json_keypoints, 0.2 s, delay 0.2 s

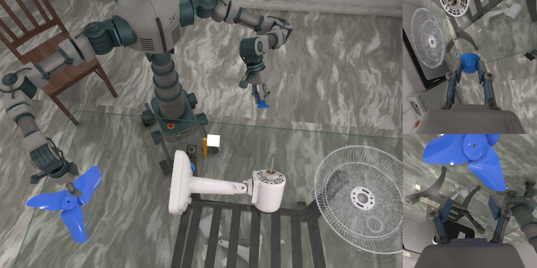R 486 -518 187, 13 1 -99, -99 4 -13, 78. L 497 269 279, 57 6 -82, -71 -46 -53, 33. Base. Camera 955 -176 1204, -41 16 -90, 41 91 -2
{"right": {"points": [470.6, -518.9, 305.7, 535.1, -520.0, 193.3, 437.7, -516.6, 180.3]}, "left": {"points": [429.1, 262.2, 377.9, 478.7, 256.9, 265.6, 516.2, 281.0, 293.3]}, "base": [0.0, 0.0, 0.000]}

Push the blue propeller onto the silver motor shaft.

{"right": {"points": [478.8, -606.6, 272.1, 531.7, -609.2, 153.7, 433.6, -602.4, 150.7]}, "left": {"points": [429.1, 262.1, 377.9, 482.1, 259.0, 268.2, 512.8, 278.7, 290.9]}, "base": [0.0, -0.2, 0.000]}
